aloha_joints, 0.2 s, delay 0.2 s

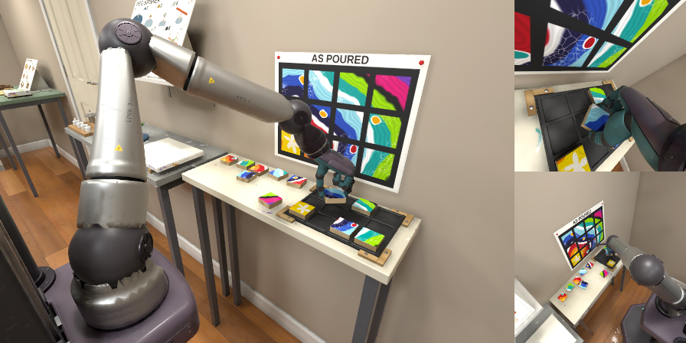R joints -42 37 -66 104 24 29 21, 560 -119 64, 1 0 -100, 67 -74 0, 29, tips 15 16 124, 15 76 125, 7 45 63, -10 42 56, -22 42 51. Torso joints 565. Base. Camera -20 -402 437, 64 62 -45, 69 -73 -2
[-0.737, 0.644, -1.152, 1.807, 0.425, 0.505, 0.358, 0.30, 0.015, 0.016, 0.124, 0.015, 0.076, 0.125, 0.007, 0.045, 0.063, -0.010, 0.042, 0.056, -0.022, 0.042, 0.051, 0.565, 0.000, 0.000, 0.000]

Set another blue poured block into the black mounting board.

[-0.691, 0.928, -1.310, 1.633, 0.467, 0.815, 0.798, 0.15, 0.016, 0.030, 0.122, 0.016, 0.062, 0.123, 0.007, 0.045, 0.063, -0.011, 0.042, 0.056, -0.021, 0.041, 0.052, 0.565, 0.000, 0.000, 0.000]
